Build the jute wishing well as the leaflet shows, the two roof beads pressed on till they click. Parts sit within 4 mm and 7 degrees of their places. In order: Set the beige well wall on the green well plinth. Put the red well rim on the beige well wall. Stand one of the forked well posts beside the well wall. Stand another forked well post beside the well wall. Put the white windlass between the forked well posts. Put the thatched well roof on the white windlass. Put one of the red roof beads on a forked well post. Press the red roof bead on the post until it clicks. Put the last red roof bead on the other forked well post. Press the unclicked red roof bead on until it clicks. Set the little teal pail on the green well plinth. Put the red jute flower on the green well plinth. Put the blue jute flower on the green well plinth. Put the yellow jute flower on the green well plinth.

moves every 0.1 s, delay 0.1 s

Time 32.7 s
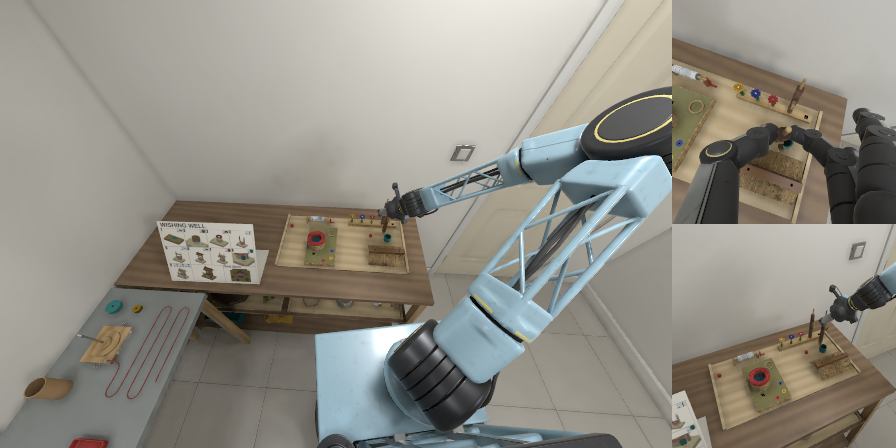C550 R557686425487579559595494529010t500481675i530598675m500514677r470596676e619544330

R458498474500479501500i500498501
R459498476500479501500
R458499478500480500500
R457500481499480500500
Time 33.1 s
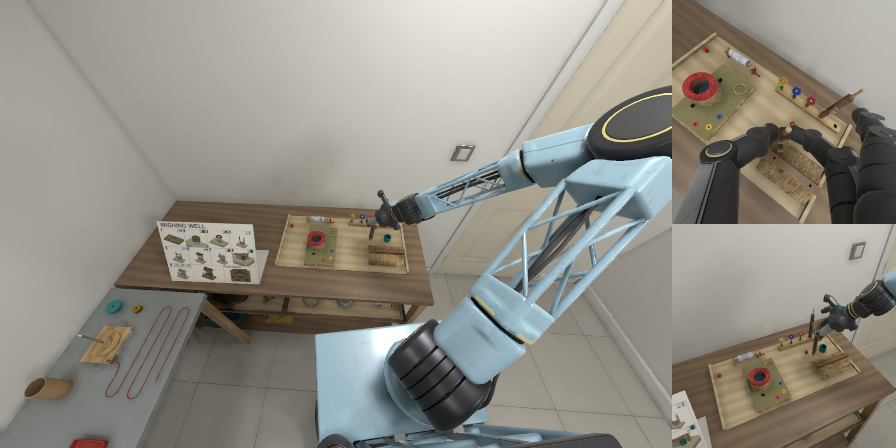C550 R539685415471579554583494555010t500481675i530596676m500514677r470595677e618543330

R457501482499480501500
R456501484500480501500
R456501485500480501500
R453502487500480500500
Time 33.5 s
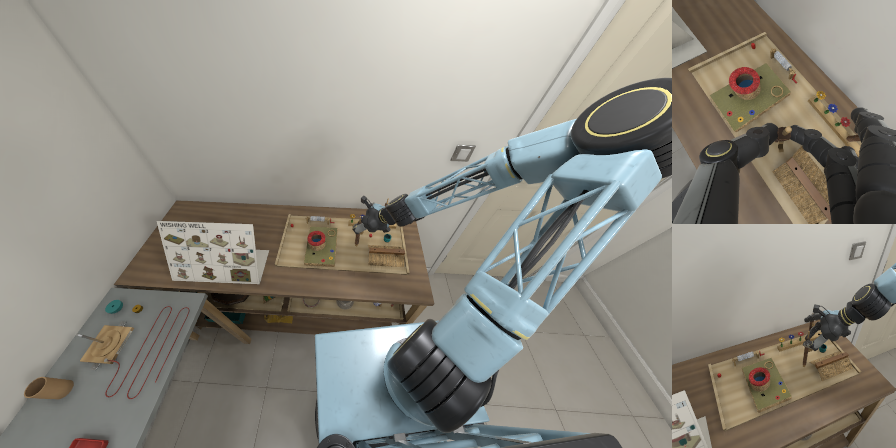C550 R519686407455579541562494579010t500481675i530596676m500514677r470595677e613543336

R451503488500480500500
R449504490499479500500
R448505492499480501500
R445506496500481500500
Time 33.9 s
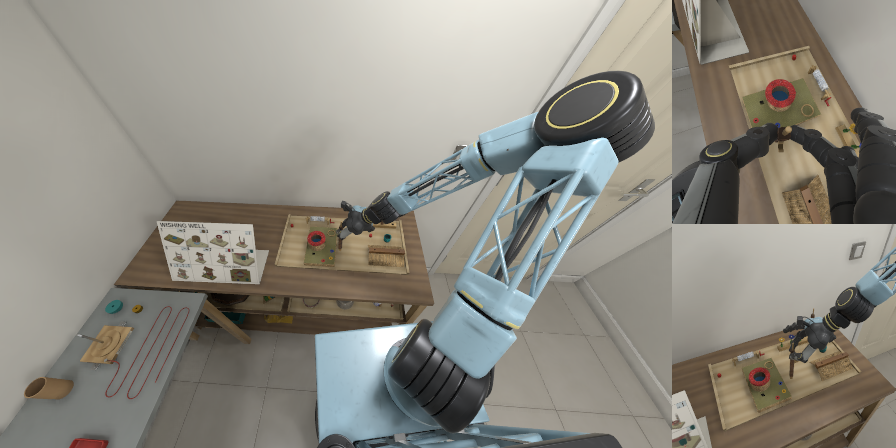C550 R500688403446579528540494592010t500481675i530596676m500514677r470595677e601544346

R444507498500482500500
R448508503500484500500
R454510506500487500500
R468510507500491500500
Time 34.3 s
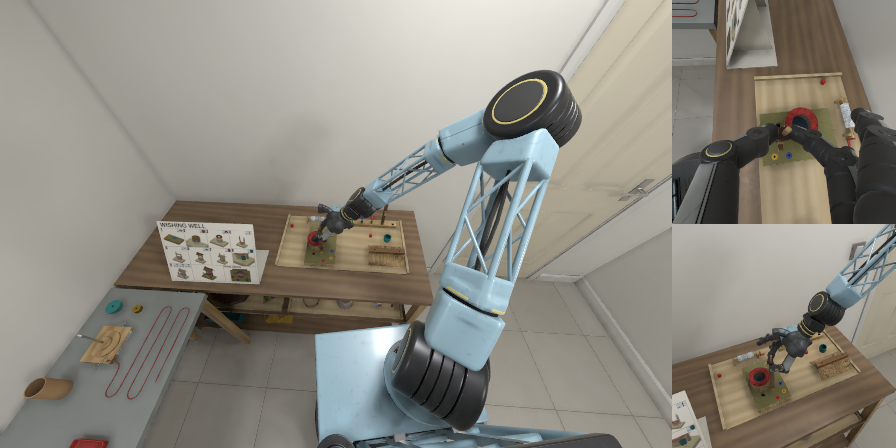C550 R479691403441580515518494598010t500481675i530596676m500514677r470595677e585548358

R480508505500494500500
R491505504
R496503502500499501500
hold
